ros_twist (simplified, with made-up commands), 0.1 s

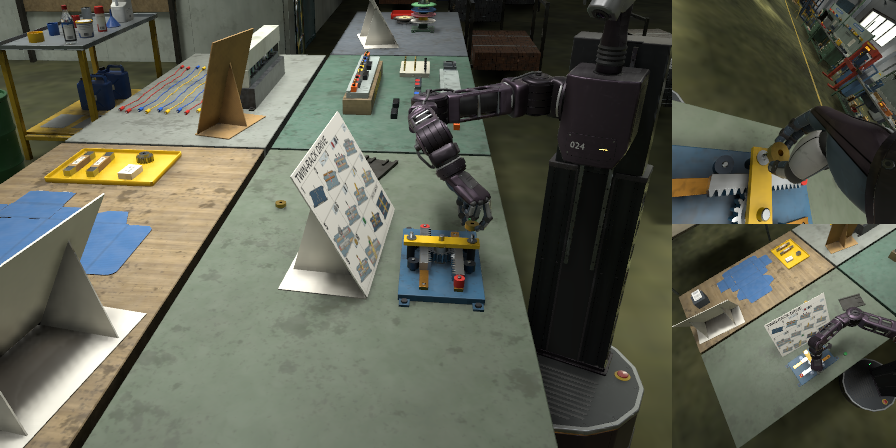R 546 -143 114, 0 0 -100, 10 99 0, 21, tips 12 21 104, 19 54 105, 5 55 105, -9 36 47, -18 35 43. Base. Camera 1707 245 739, -75 -47 -46, -53 85 -2

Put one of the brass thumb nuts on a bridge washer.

twist: {linear: {x: 0.004, y: 0.000, z: -0.025}, angular: {x: 0.00, y: 0.00, z: 0.00}}
gripper: {position: 0.006}
thumb: {thumb_x: 0.000, thumb_y: 0.000, thumb_z: 0.000}
index: {index_x: 0.000, index_y: 0.000, index_z: 0.000}
middle: {middle_x: 0.000, middle_y: 0.000, middle_z: 0.000}
ring: {ring_x: 0.000, ring_y: 0.000, ring_z: 0.000}
little: {little_x: 0.000, little_y: 0.000, little_z: 0.000}
cmd_vel: {linear: {x: 0.000, y: 0.000}, angular: {z: 0.00}}
